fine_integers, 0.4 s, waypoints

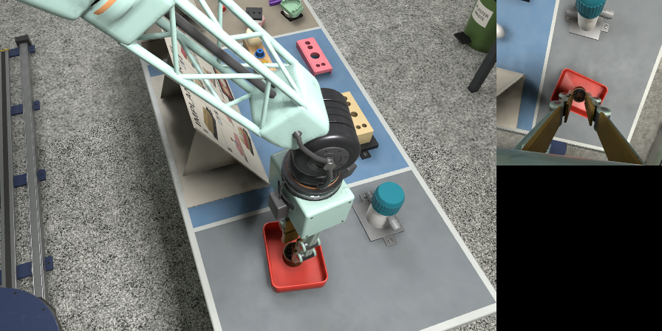R 891 -185 75, 0 0 -100, 11 -99 0, 32. Camera 689 -492 858, 18 53 -83, 95 -31 1
89149,-18525,7496,31366,1662,17,3158

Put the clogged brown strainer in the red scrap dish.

89147,-18527,8238,31360,1662,42,3167
